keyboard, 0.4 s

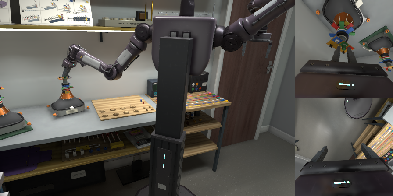R 616 155 1145, 0 100 0, -84 0 55, 110. L -576 373 1389, -48 87 11, -21 0 -98, 22. Base. Camera 661, 1 36 93, 100 -3 0

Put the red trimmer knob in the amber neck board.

L> d22 r18 w11 e2 z5
